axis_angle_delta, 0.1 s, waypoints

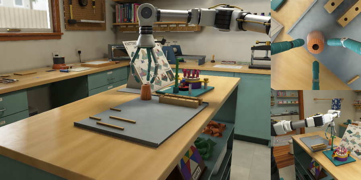R 673 -258 99, 0 0 -100, -9 100 0, 55, tips 0 -34 199, 30 17 200, -30 17 200. Camera 278 780 311, 39 -89 -23, -92 -40 -1

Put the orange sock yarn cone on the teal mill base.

position: 0.0 0.0 -0.4; rotation: 0.91 -0.36 -0.19 0.6; gripper: 5.5; thumb: 0.0 0.0 0.0; index: 0.0 0.0 0.0; middle: 0.0 0.0 0.0
